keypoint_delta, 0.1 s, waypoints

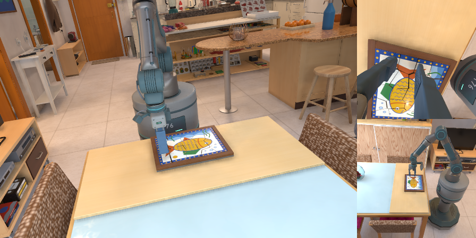R -117 494 833, 0 100 9, -15 -9 98, 45. Base. Camera 1295, -5 43 90, 99 11 0

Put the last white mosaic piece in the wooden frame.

R509452504498500502499499502 B500500501
